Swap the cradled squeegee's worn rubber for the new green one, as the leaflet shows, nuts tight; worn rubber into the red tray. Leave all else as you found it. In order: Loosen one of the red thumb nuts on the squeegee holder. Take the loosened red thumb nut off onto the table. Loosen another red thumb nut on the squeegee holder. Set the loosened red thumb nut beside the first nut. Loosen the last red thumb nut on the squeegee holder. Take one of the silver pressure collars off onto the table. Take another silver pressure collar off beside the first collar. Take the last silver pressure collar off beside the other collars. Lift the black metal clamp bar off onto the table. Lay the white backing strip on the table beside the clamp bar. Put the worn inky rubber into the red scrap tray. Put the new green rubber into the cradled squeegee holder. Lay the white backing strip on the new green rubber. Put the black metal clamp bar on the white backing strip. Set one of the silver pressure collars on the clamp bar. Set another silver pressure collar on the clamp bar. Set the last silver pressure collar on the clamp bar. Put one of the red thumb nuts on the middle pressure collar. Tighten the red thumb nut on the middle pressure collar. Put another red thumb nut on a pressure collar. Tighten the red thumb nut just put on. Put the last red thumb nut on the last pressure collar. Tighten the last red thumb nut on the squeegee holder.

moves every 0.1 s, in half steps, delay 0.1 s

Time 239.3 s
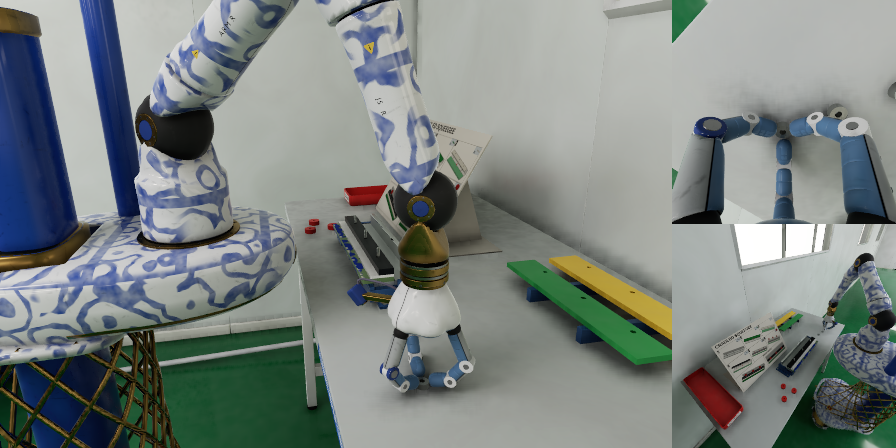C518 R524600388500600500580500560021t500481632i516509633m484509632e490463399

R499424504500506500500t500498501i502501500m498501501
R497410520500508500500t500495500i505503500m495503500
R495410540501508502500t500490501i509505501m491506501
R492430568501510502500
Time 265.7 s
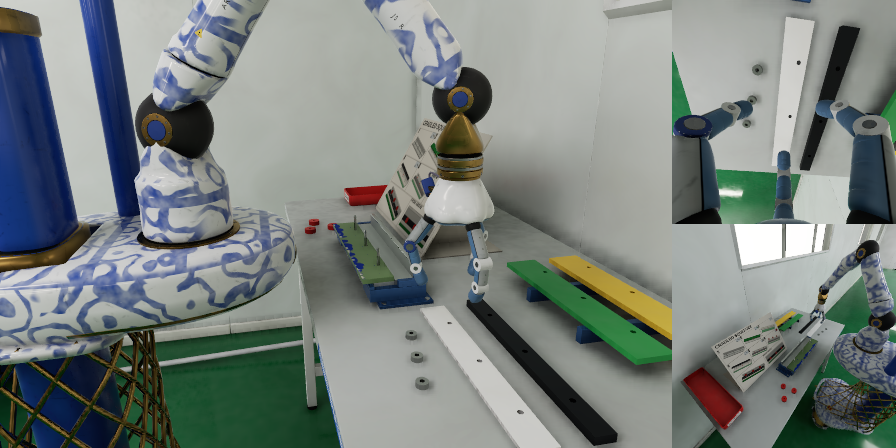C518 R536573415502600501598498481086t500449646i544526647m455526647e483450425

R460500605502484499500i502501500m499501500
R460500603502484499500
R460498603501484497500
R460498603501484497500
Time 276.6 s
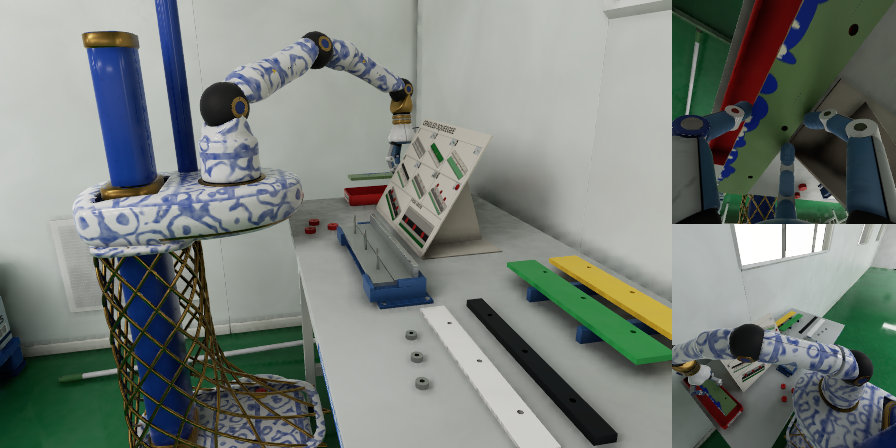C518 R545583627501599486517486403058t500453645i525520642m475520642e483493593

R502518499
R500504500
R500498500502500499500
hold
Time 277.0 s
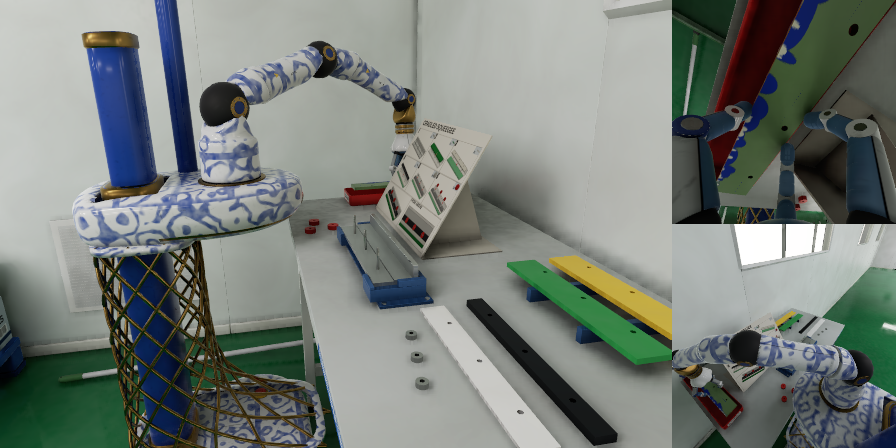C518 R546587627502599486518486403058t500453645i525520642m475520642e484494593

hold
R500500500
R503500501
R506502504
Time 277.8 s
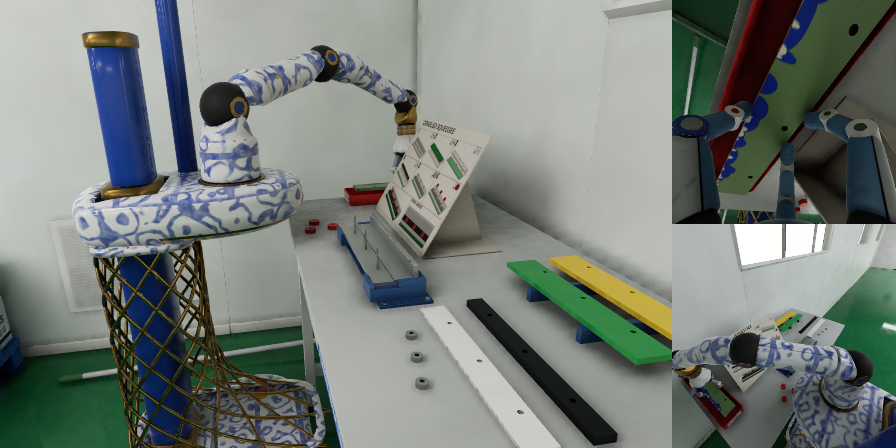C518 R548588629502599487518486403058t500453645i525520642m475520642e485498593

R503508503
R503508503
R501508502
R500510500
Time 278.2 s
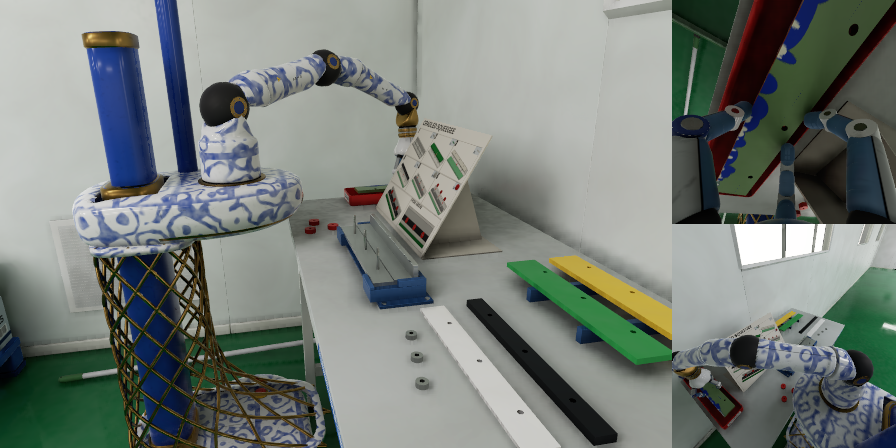C518 R549591629502599487518486403058t500453645i525520642m475520642e486500593

R499510498
R499510498
R498508501
R498508501
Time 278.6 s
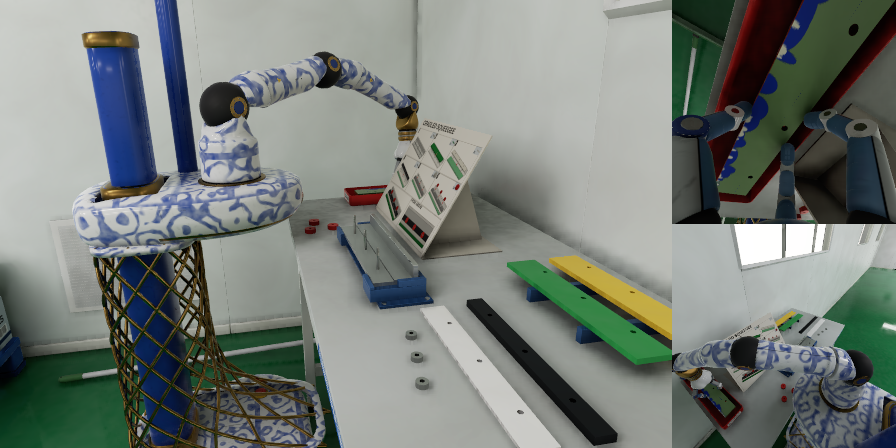C518 R548593629502599487518486403058t500453645i525520642m475520642e486502593

R500508500
R500510500
R500510500
R500510500
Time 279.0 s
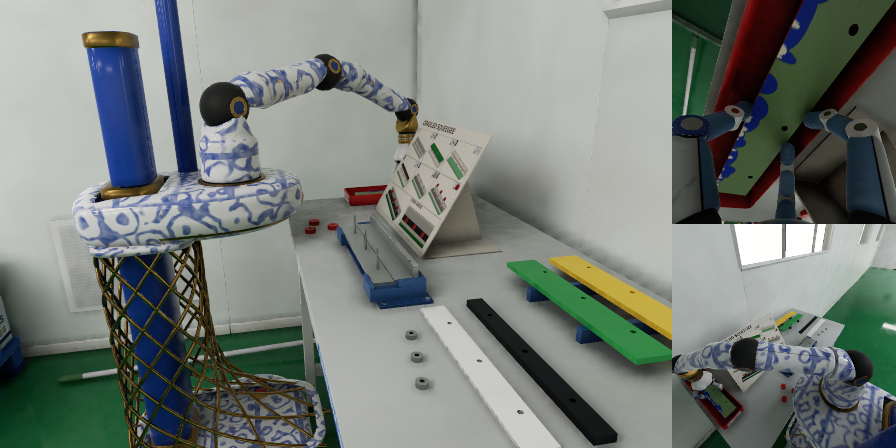C518 R548596629502599487518486403058t500453645i525520642m475520642e487503593

R499510498
R499510498
R500498500
hold
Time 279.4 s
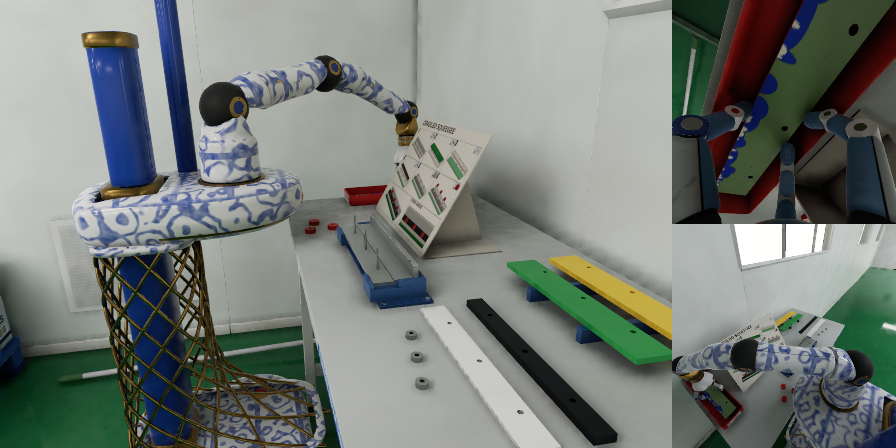C518 R548597629502599487518487402058t500453645i525520642m475520642e487504593

Ri501485498m499485498
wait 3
Rt500519496i501488498m500487498
Rt500508499i500496499m501496499
Rt500500501i500500501m500500501
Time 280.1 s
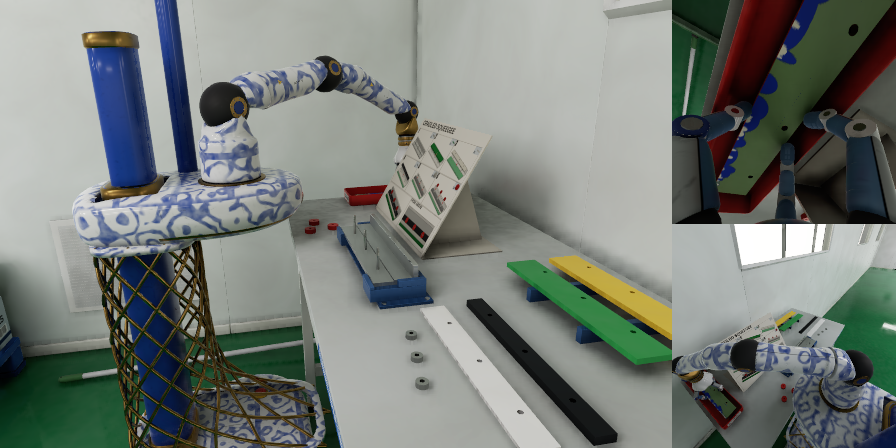C518 R548597629502599487518487402058t500453645i525520643m475520643e487504593

Rt500499502i501500502m499500502
Rt500498501i502501503m498501503
Rt500497500i502501502m498501502
Rt500494500i505503502m495503502
Rt500495500i510503501m490503501
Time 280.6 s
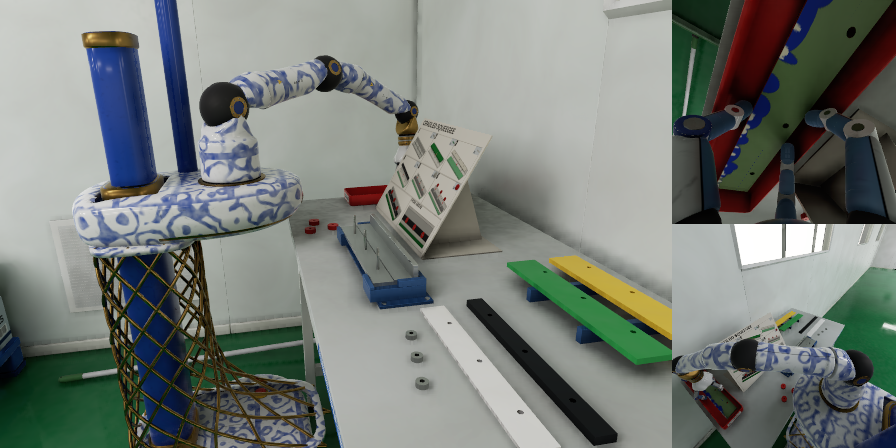C518 R548596629502599487518487402063t500451646i527521646m473521646e487504593

Rt500497500i512503501m488503501
Rt500499500i510502500m490502500
Rt500500501i507501500m493501500
R499492498i504501500
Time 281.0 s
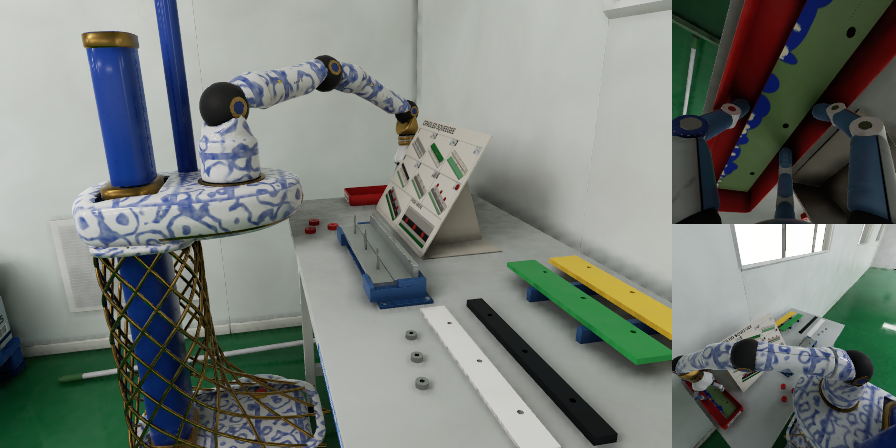C518 R548596629502599487518487402080t500448646i539524647m461524647e487504593

R499480498t500501500
R500460500t500502500
R500444500i501500500m499500500
R500428500
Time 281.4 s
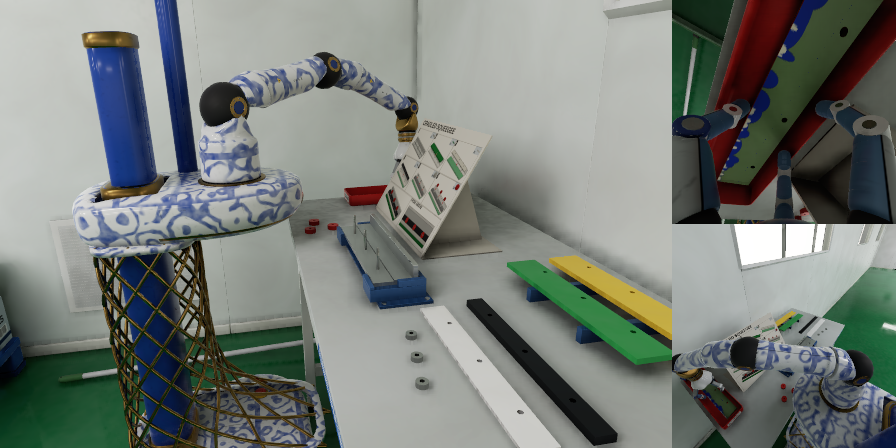C518 R548590629502599487518487402082t500449647i542524647m458524647e486499593

R497420499t500501500
R471426491
R440440479
R414462471
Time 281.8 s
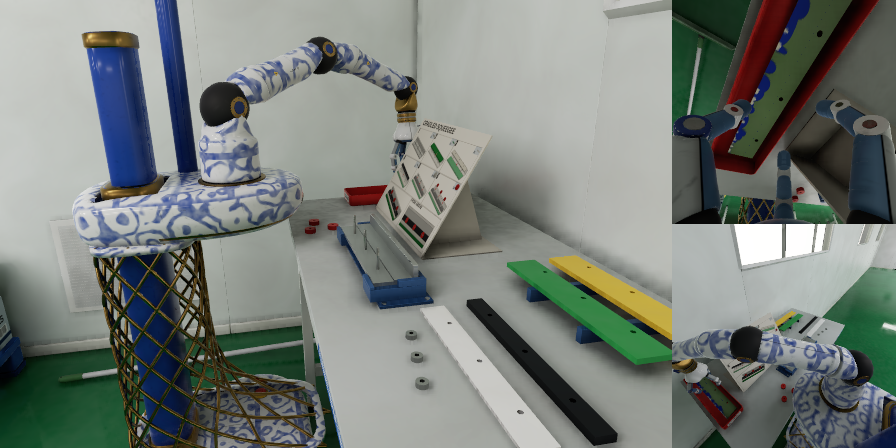C518 R545575628502599487518487402082t500450647i542524647m458524647e479484591

R401482467
R397496466
R397498466
R402500469
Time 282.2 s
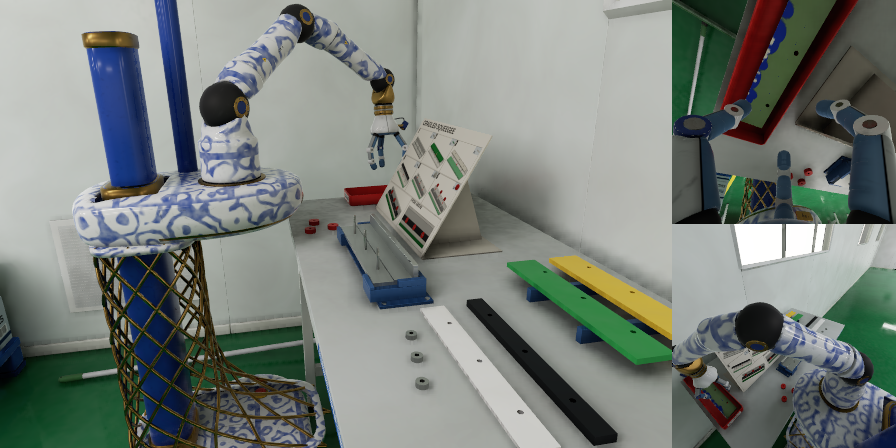C518 R524572621502599487518487402082t500450647i542524647m458524647e464466588

R414500471
R435500478
R459500485
R480500492
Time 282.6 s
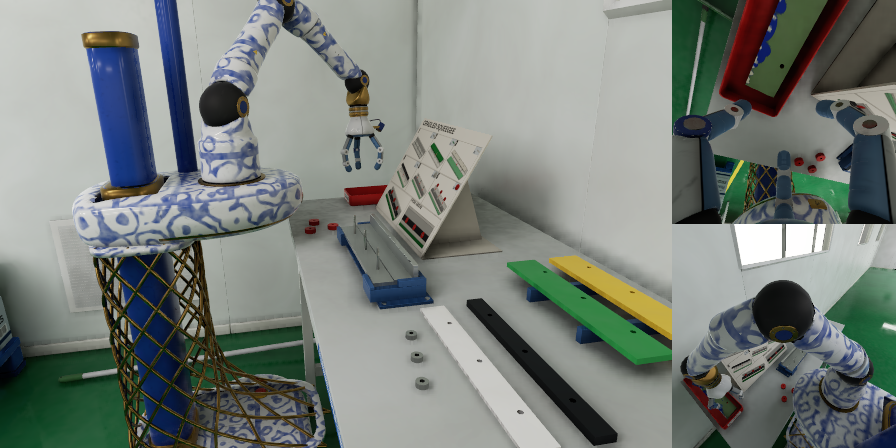C518 R508572616502599487518487402082t500450647i542524647m458524647e456459585

R492500496
hold
hold
hold
B500497500
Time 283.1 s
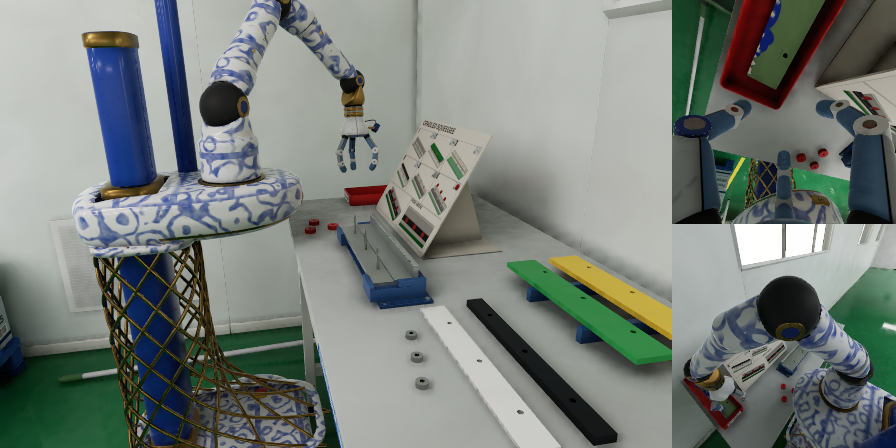C518 R506572615502599487517487402082t500450647i542524647m458524647e456459585

B499491500
B498483500
B497475500
B496467500
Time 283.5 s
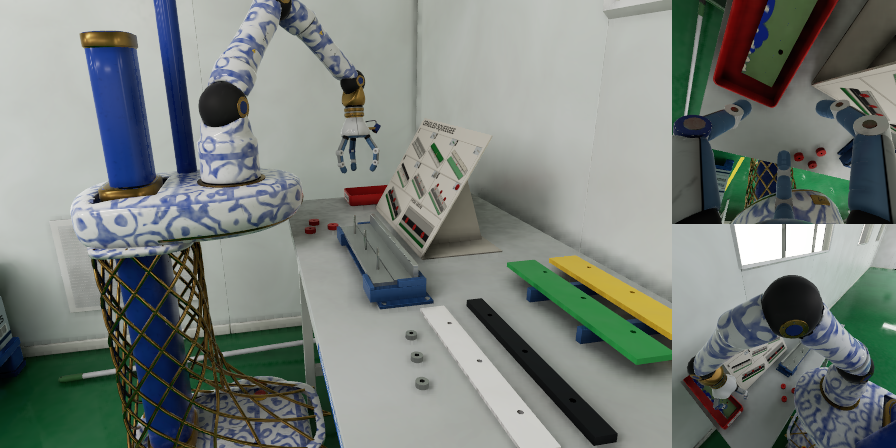C518 R507572610502599487517486402082t500450647i542524647m458524647e456459578

B495461500
B494455500
B493449500
B493445500
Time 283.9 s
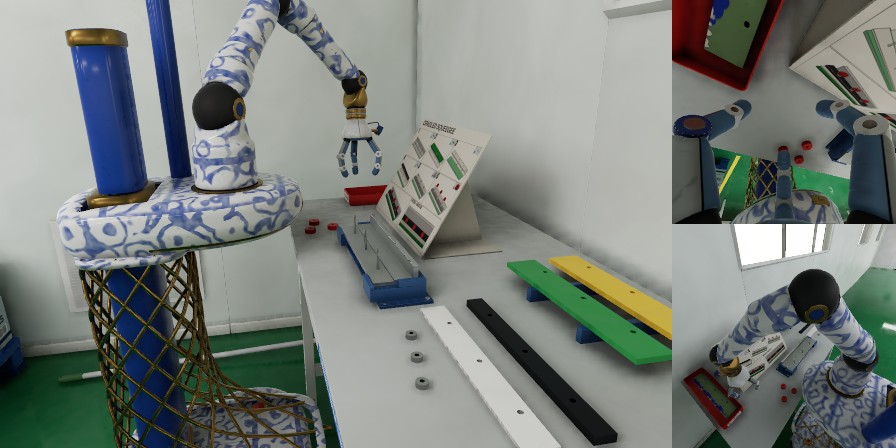C518 R508572593502599487517486402082t500450647i542524647m458524647e457459560

B493442500
B493440500
B492438501
B492438501
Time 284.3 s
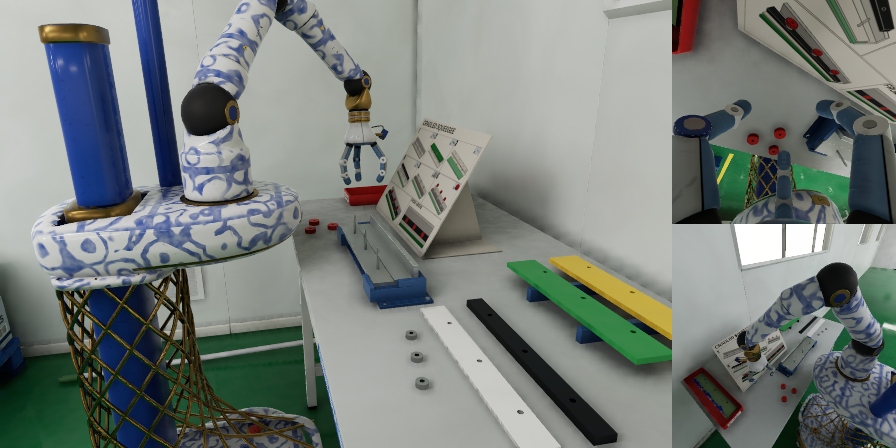C518 R510572568502599487517487402082t500450647i542524647m458524647e459459534

B492439500
B493442500
B493445500
B494449500
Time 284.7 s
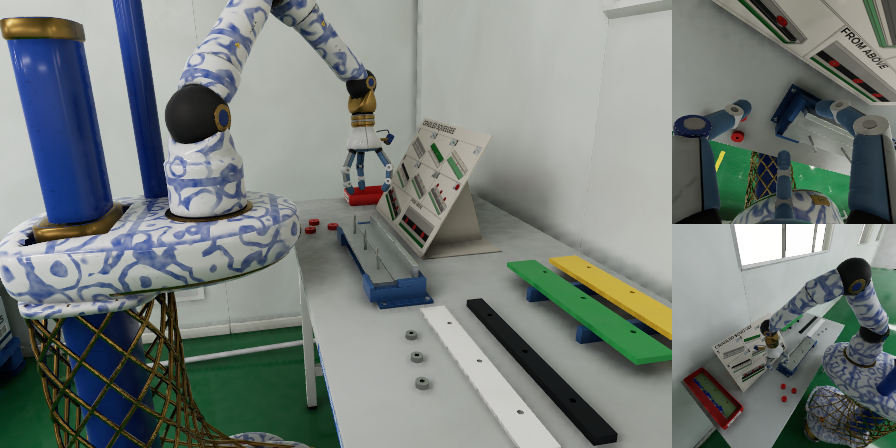C518 R511572542502599487518487402082t500450647i542524647m458524647e461459510

B494455500
B495461500
B496467500
B497474500
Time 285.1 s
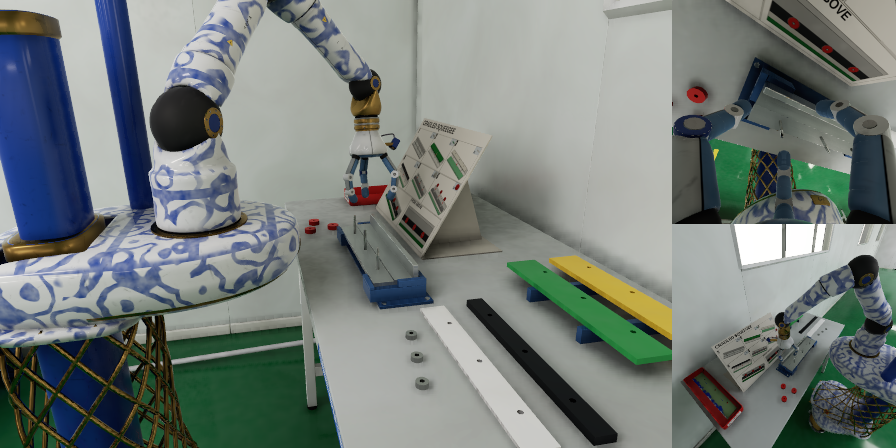C518 R512572524502599487518487402082t500450647i542524647m458524647e462459492

B498482500
B499491500
hold
hold
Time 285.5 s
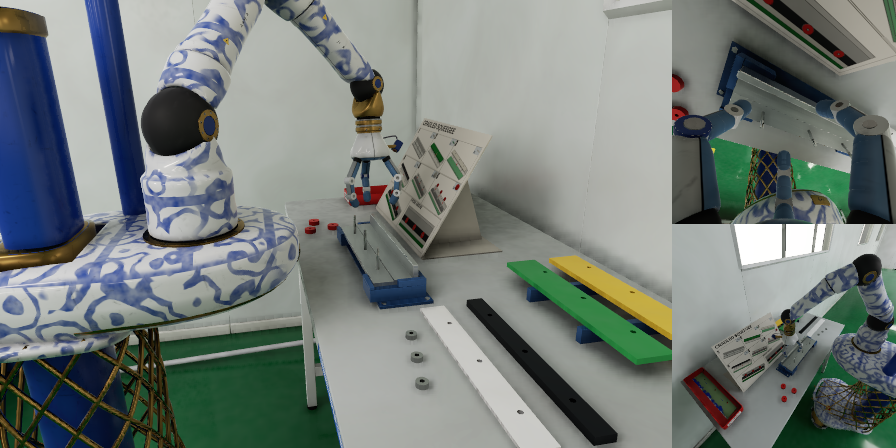C518 R513572517502599487518487402082t500450647i542524647m458524647e463459487

R502492495t500498500i503502500m497502500
R507486483500496500500t500494500i506503500m494503500
R520488455501490502500i505503500m495503500
R532496427499484503500
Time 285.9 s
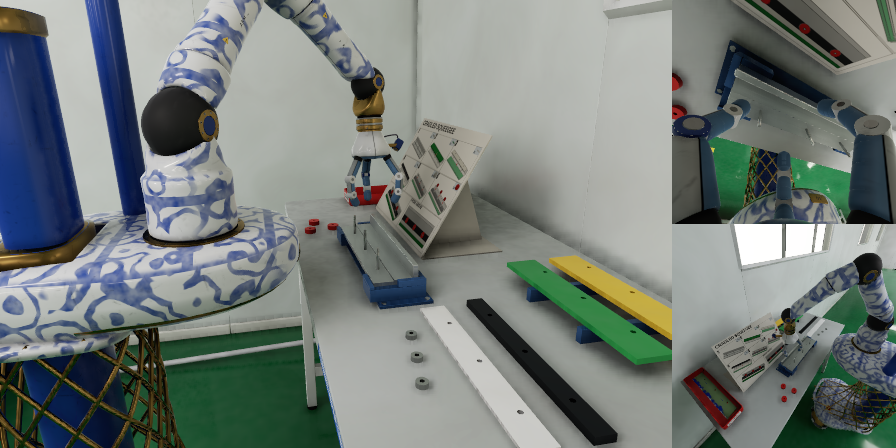C518 R514570515502599487520487403090t500447647i546526647m454526647e463457485

R541502405499476504500
R545502397499470504500
R548502394499466504500
R546502395498462505500
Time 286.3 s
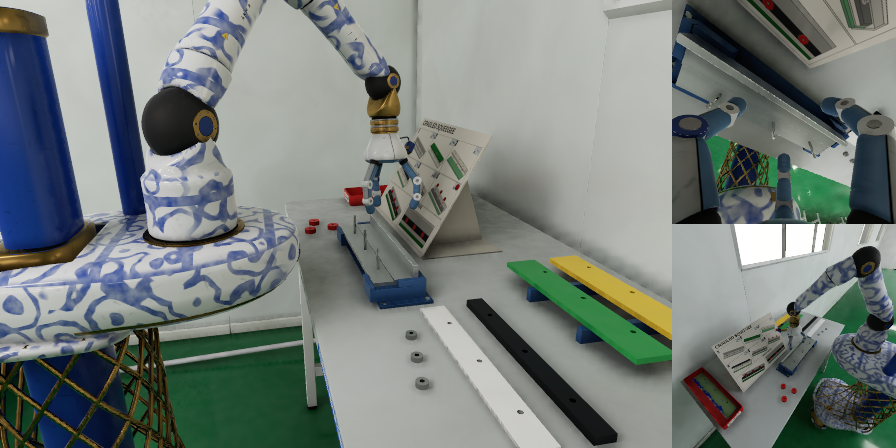C518 R523571495501599487538488408094t500445647i548527647m452528647e470453475

R546502395498460505500
R546502395498458505500
R548502396498456507500
R553502399498454507500
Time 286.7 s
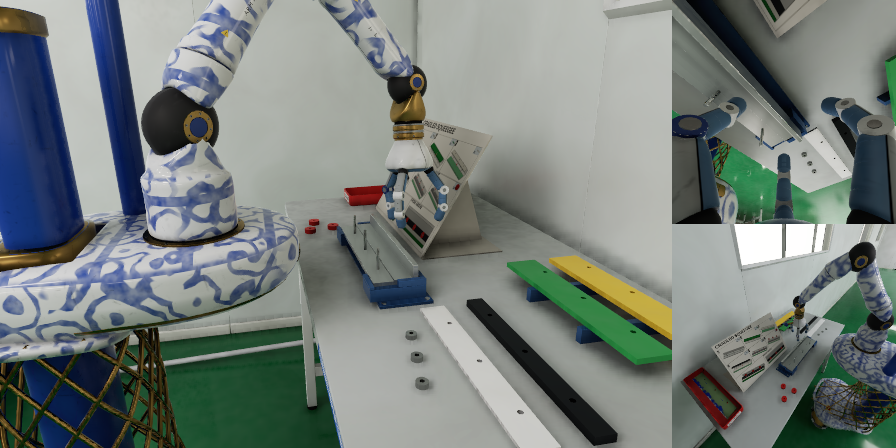C518 R533571473502599487564489424094t500445647i548527647m452528647e478452465

R560502405500452506500
R570502410500452506500
R580500419502452506500
R589498428505454507500
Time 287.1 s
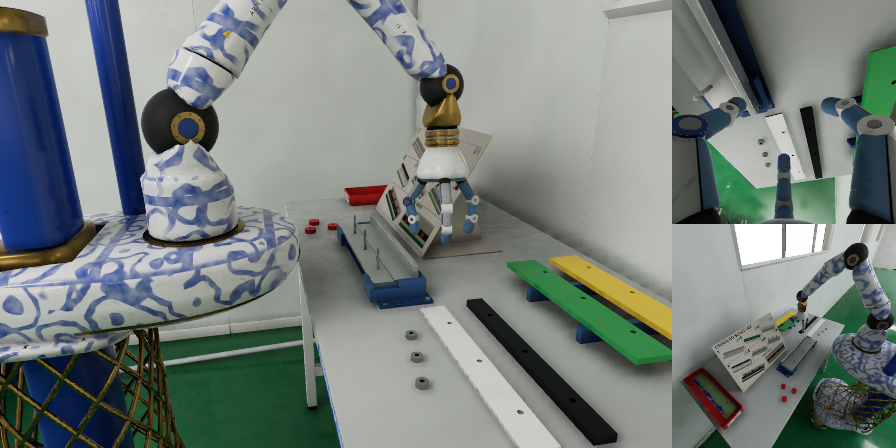C518 R547572453501599488587493450094t500445647i548527647m452528647e489455453

R595498439507454508500
R603498449509456507500
R607496456508458506500
R606498459510460503500
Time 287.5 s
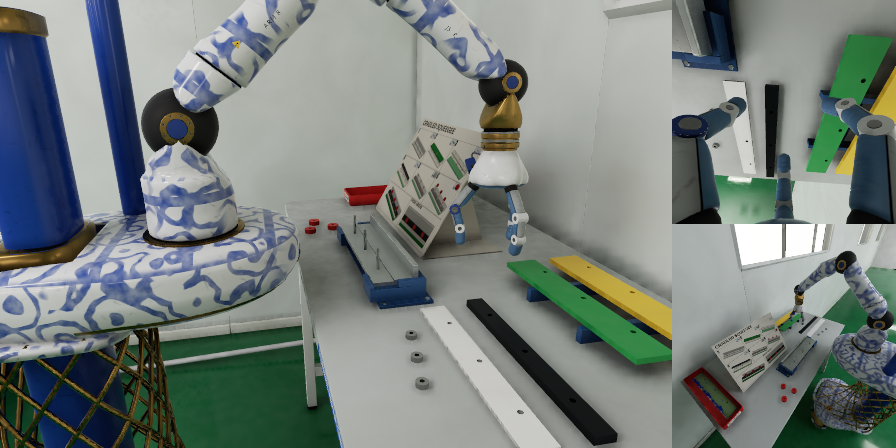C518 R568571441498600493598501481094t500445647i548527647m452528647e503466442

R605510461510462503500
R599526463510466503500
R577552473506472500500
R549570483504478499500
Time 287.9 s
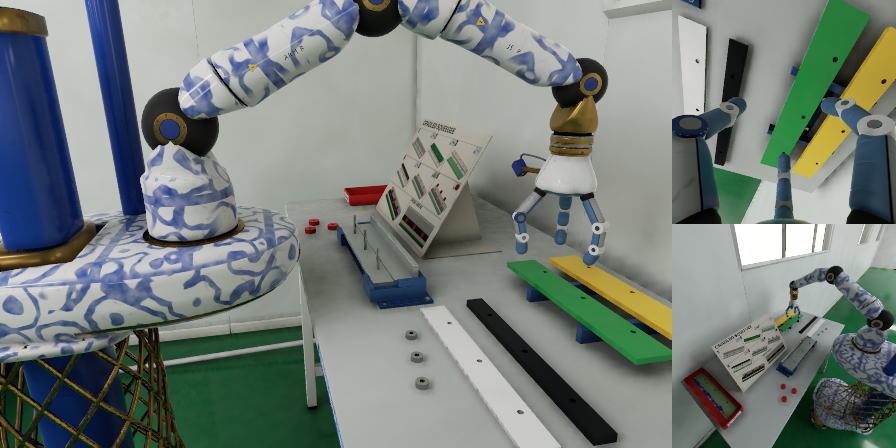C518 R589574433495600499600505508094t500445647i548527647m452528647e516488434

R526562495501484497500
R510542499
R501520502499496498500
hold
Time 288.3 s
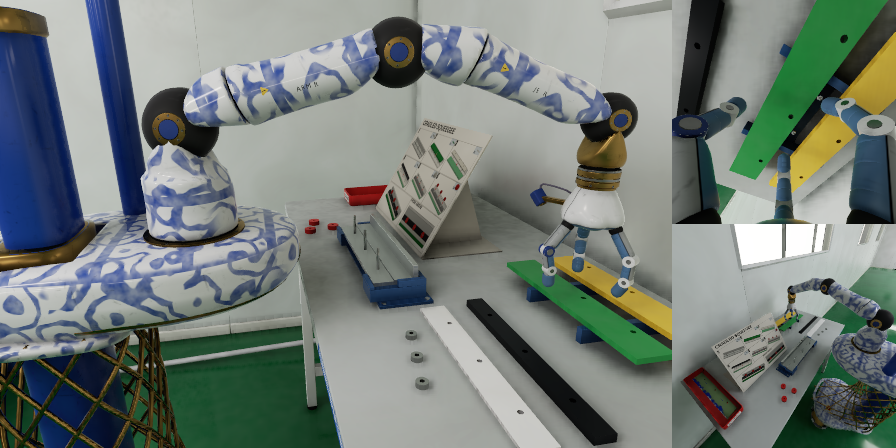C518 R594585431496600499598504518094t500445647i548527647m452528647e519497432

hold
hold
R500500500
R501502502
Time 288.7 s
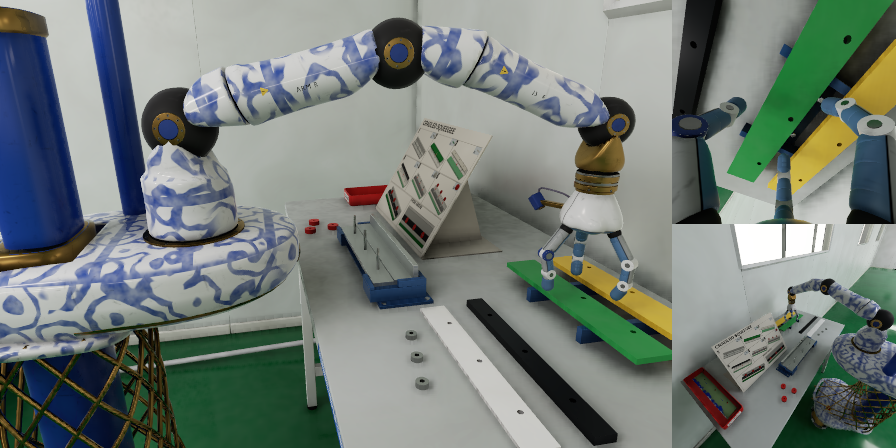C518 R594586432496600499598504518094t500445647i548527647m452528647e519497433

R503506501
R503508501
R503508501
R503510501
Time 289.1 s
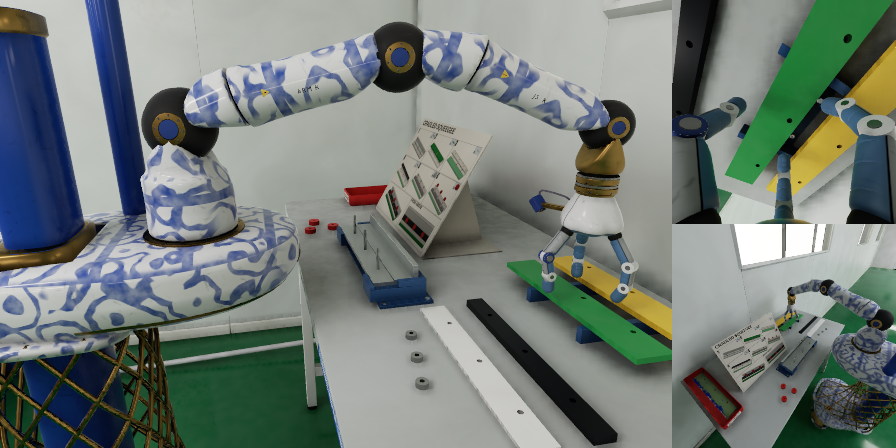C518 R594587432496600499598504518094t500445647i548527647m452528647e520499433

R503510501
R503510501
R502510499
R500512500
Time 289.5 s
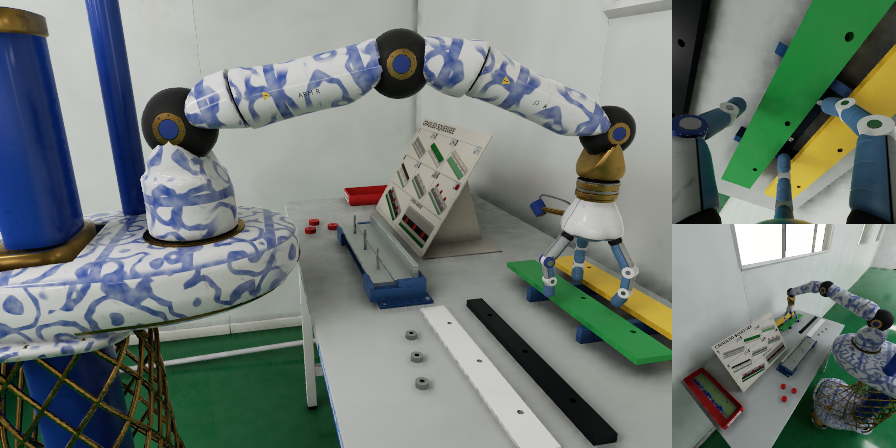C518 R595589432496600499598504518094t500445647i548527647m452528647e520501433

R500512500
R500510500
R500508500
R500510500
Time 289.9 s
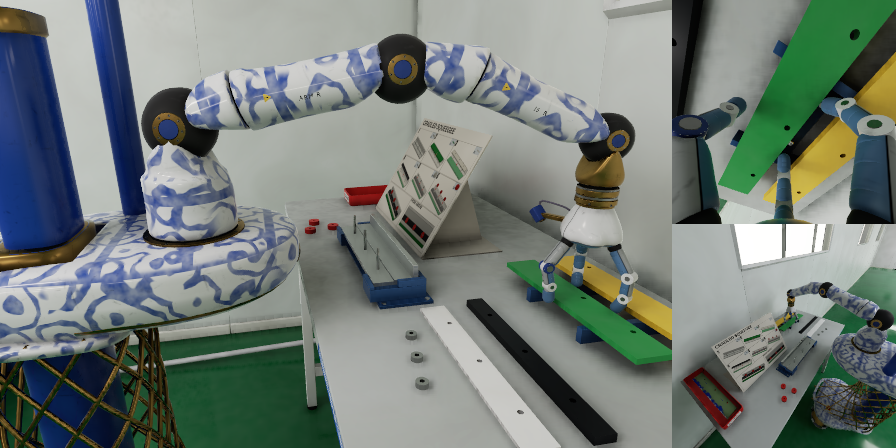C518 R595592432496600499598504518094t500445647i548527647m452528647e521502433

R500510500
R500508500
R500506500
R500504500
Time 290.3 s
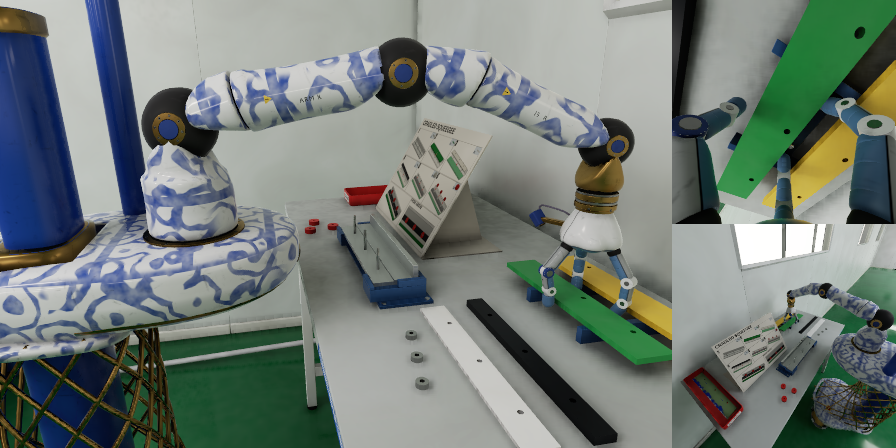C518 R595594432496600499598504518094t500445647i548527647m452528647e521504433

hold
hold
Rt500506500i495497500m505497500
Rt500511500i490495500m509495500
Rt500511498i490494498m510494498
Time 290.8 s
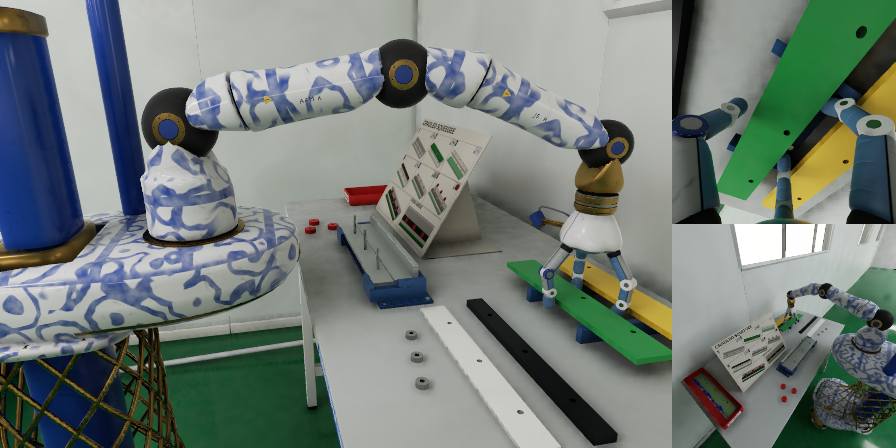C518 R595594432496600499598504518085t500450647i544525647m456526647e521504433

Rt500504499i499499500m501499500
Rt500503500i496497500m504497500
Rt500508499i491493499m509493499
Rt500512499i487491498m513491498
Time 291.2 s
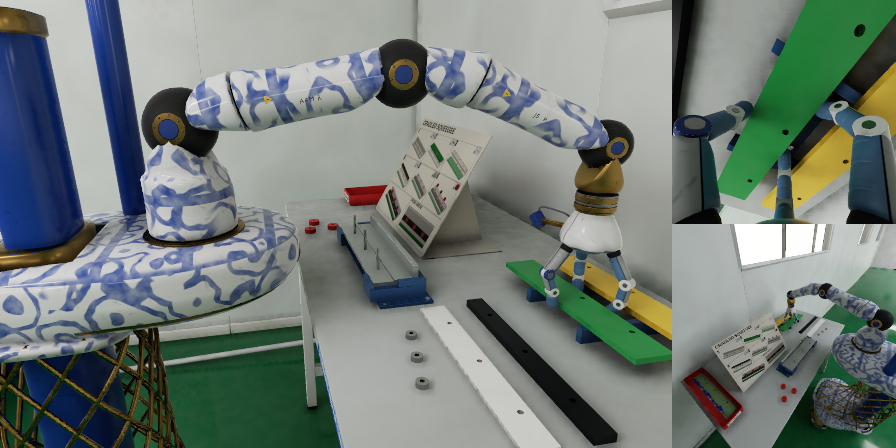C518 R595594432496600499598504518075t500453646i538523646m461524646e521504433

Rt500512498i490492498m510492498
Rt500516498i490491498m510491498
Rt500516497i492490498m507490498
Rt500514498i493490498
Ri494489498m506489498
hold
hold
Ri495488498m505488498
R499500498
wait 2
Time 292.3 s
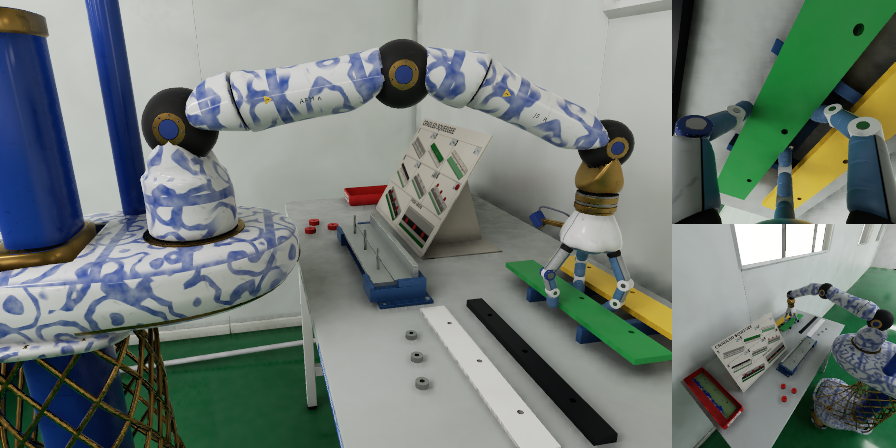C518 R595594432496600499598504518069t500453647i534521646m466521646e521504433

Ri496489498m504489498
hold
R498498501i497488498m503488498
R500490500
R500476500
R500452500
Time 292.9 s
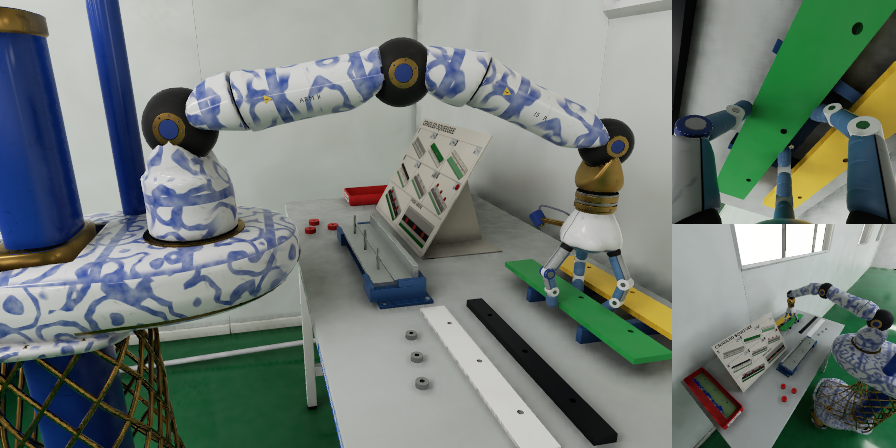C518 R595592432496600499598504518069t500452647i534520646m465521646e521502433

R496434499
R474422498
R447424495500500500500
R418444490
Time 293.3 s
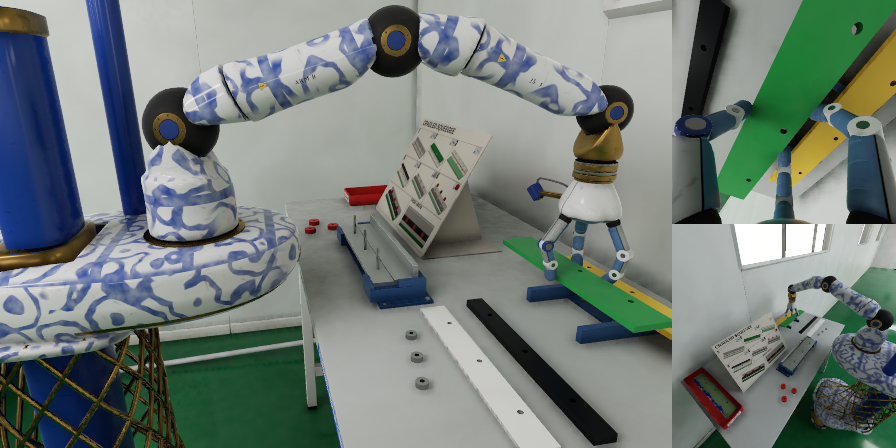C518 R590578432497600499598503518069t500452647i534520646m465520646e516486433

R399472489
R390490490
R389496492
R389498503501498502500
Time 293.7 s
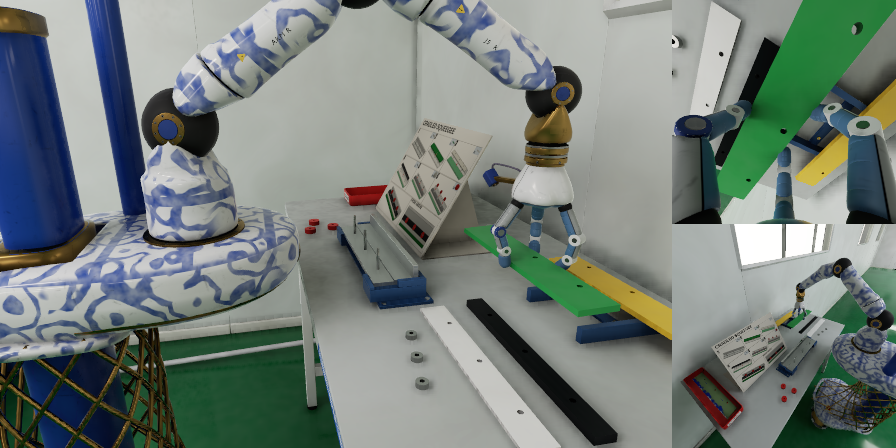C518 R568574429498600499598502518069t500452647i534520646m465520646e503465432

R391498517
R399498539
R411498561
R427498583
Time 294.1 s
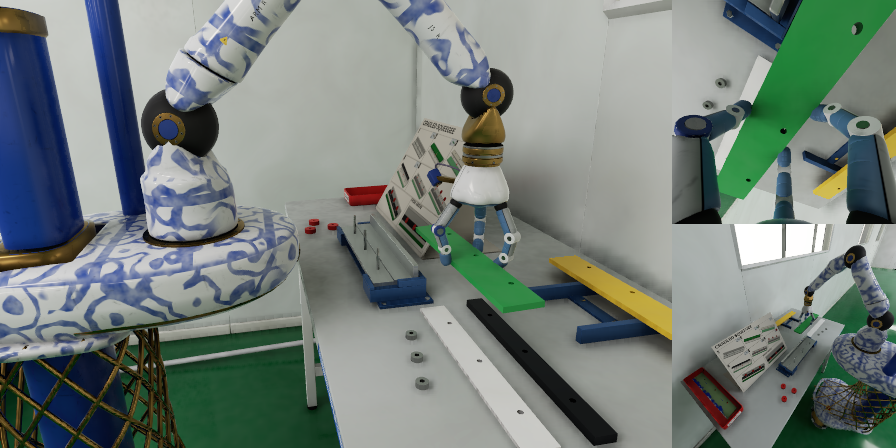C518 R547574437498600499598502519069t500452647i534520646m465520646e491454435

R442498594
R453498601
R460498603
R463498606
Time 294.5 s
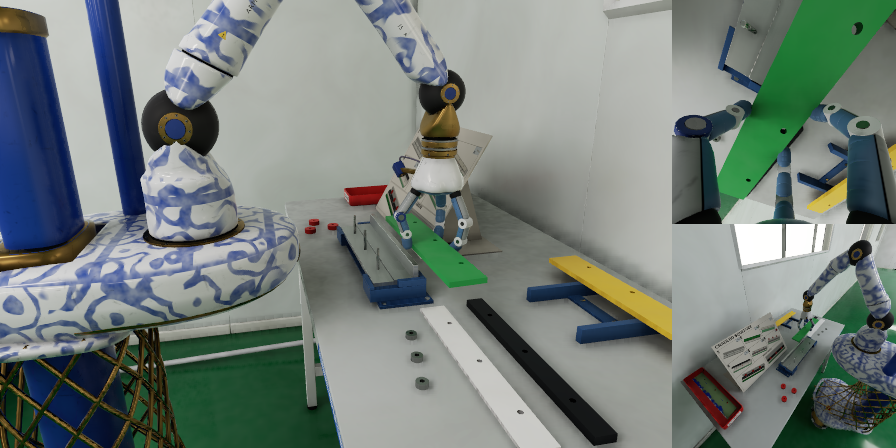C518 R536574457497600499598503519069t500452647i534520646m465520646e486451445

R465500606
R464498604
R464498602
R466498597
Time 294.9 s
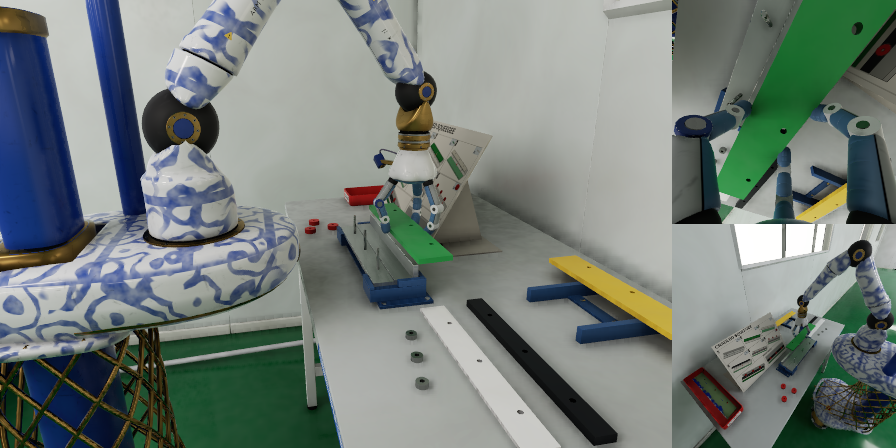C518 R528574479497600499598503519069t500452647i534520646m465520646e482451455

R470500585
R478504559
R488508532
R496506512
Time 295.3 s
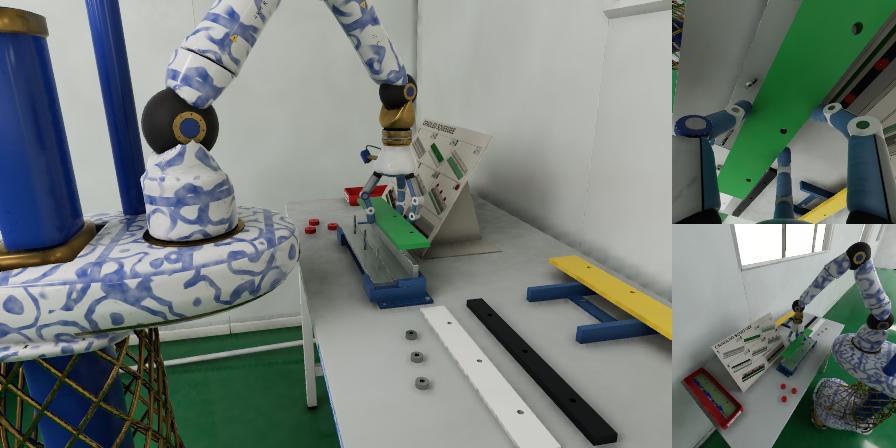C518 R523575493497600499598503519069t500452647i534520646m465520646e481452462

R499502503
hold
hold
R491498499
R477500500
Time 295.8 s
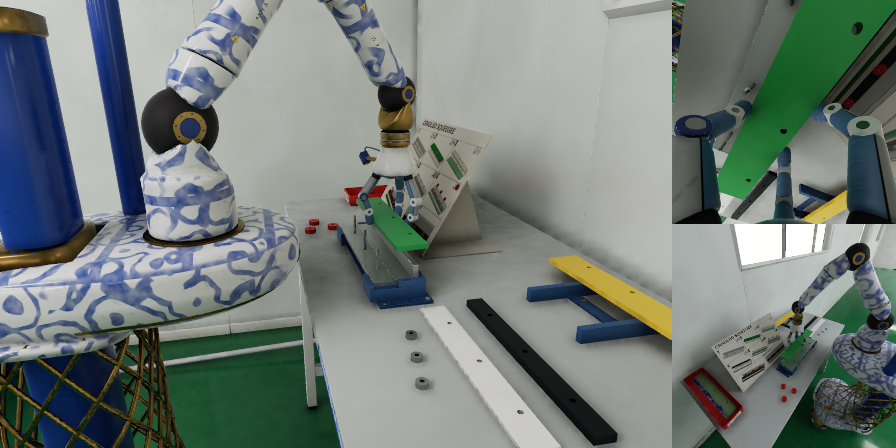C518 R523576493497600499598503519069t500452647i534520646m465520646e481452462

R455500499
R442500497498500501500
R442502497
R451506498499500503500
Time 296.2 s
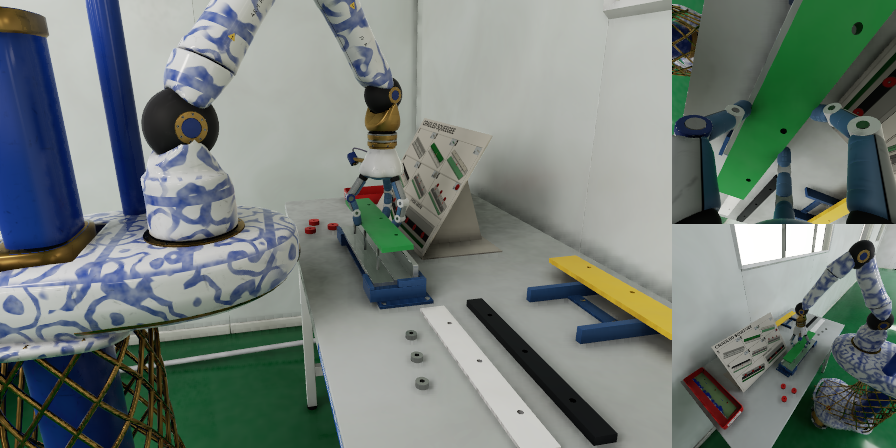C518 R513576493497600498598503519069t500452647i534520646m465520646e476449462

R470510498
R487512498
R497508499
hold
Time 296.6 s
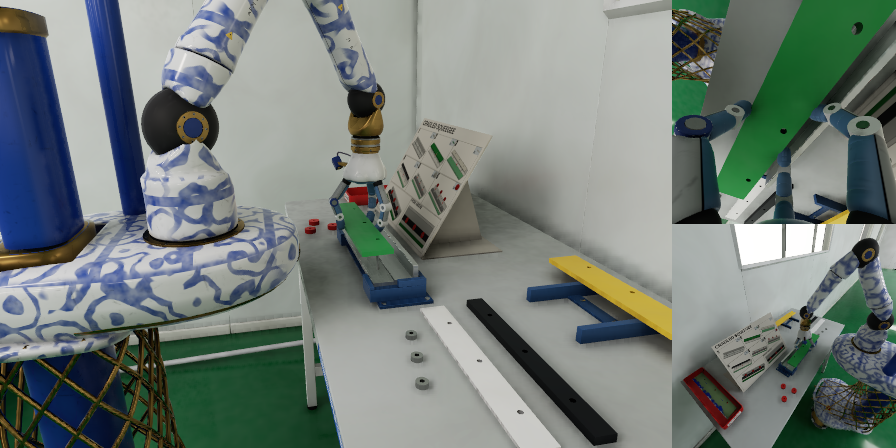C518 R508579492496600498598504519069t500452647i534520646m465520646e476450463

hold
hold
R500500500
R498504501
R498508501
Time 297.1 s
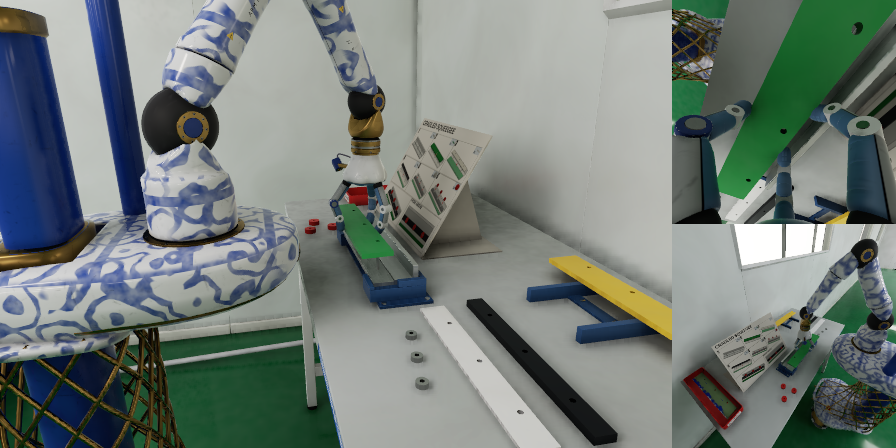C518 R508579492496600498598504519069t500452647i534520646m465520646e476450463

R500510500
R500510500i490493498m511494498
R500494500
hold
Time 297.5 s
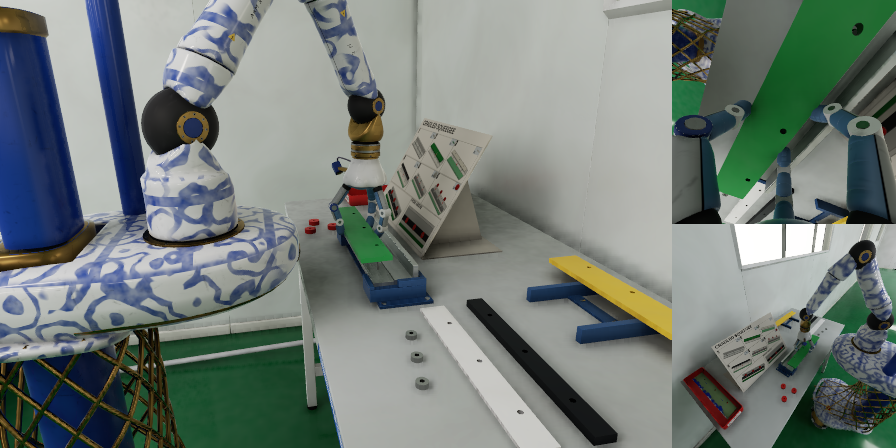C518 R508581492496600498598504519068t500452647i533521646m467521646e477450464

Ri492490498m506492498
hold
Ri494490498m504490498
hold
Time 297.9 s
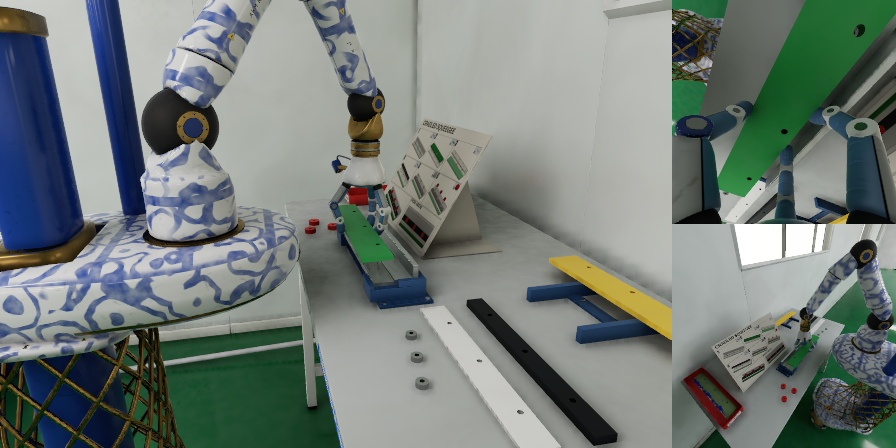C518 R508580492496600498598504519065t500453647i531522646m470521646e476450464

R499500498
R501500497i495489498m504490498
hold
R502498499
